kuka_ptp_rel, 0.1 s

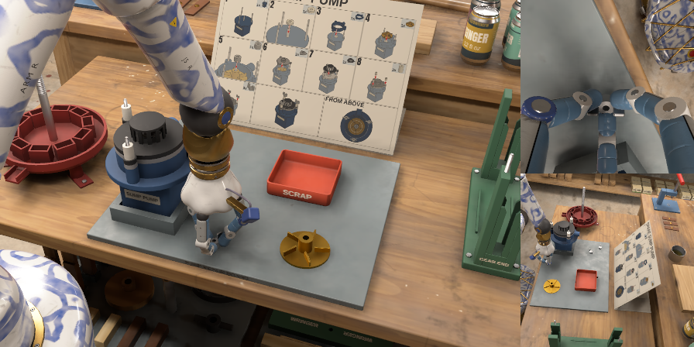R joints 32 31 6 124 -7 26 -141, 397 -168 839, 0 0 -100, -52 85 0, 11, tips 0 -14 145, 11 6 144, -12 7 145. Torso joints 536. Base. Camera -247 -452 1530, 75 24 -62, 31 -95 1

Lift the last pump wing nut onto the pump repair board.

PTP_REL {A1 -0.19, A2 0.79, A3 -0.15, A4 -0.17, A5 -0.18, A6 -0.60, A7 0.22}
GRIP(0.0)
